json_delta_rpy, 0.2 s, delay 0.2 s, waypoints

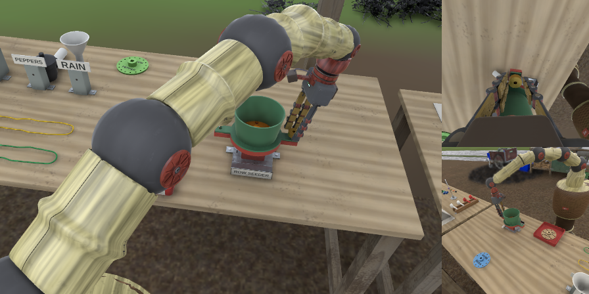R 674 -438 117, -3 20 -98, -100 -10 1, 35. Camera -123 -202 829, 71 -3 -71, 1 -100 5

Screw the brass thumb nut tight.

{"arm": {"position": {"x": 1.1, "y": 0.7, "z": -1.1}, "rotation": {"roll": 0.2, "pitch": 0.0, "yaw": 32.5}, "grip": 0.20}}
